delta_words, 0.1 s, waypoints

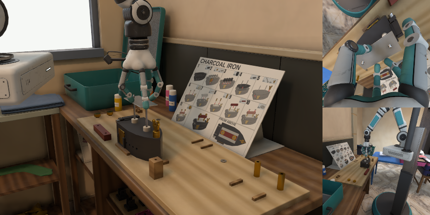R -65 238 909, 1 100 1, 87 -1 49, 47, tips 0 -31 145, 89 -29 145, 16 27 146, -16 27 145, -96 -31 143. Base. Camera 428, 0 29 96, 100 1 0

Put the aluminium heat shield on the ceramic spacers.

R down 36 tipleft 1 close 14t500513494i500500500m496489496r504490496l495498497 B500500500
